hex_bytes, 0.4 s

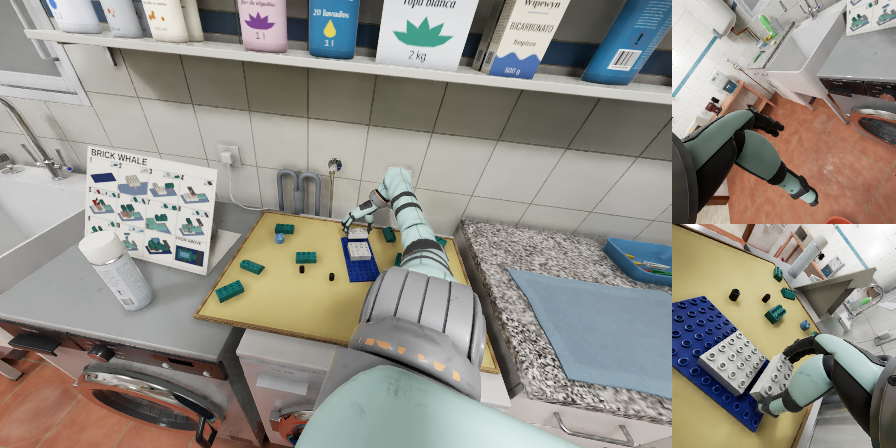R 108 517 631, 0 100 0, -99 0 -13, 59, tips 13 3 105, 20 75 105, 5 75 105. L -525 338 -17, 0 100 0, 91 0 -41, 81, tips 13 10 103, 18 -89 104, 3 -90 105. Base. Head -66 36. Camera 1432, 4 61 79, 100 -7 0

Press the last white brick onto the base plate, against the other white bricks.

8127FC83E80E7907DF738800800800800800800800800800800800800800800800000800800800800800800800800800800800800800800
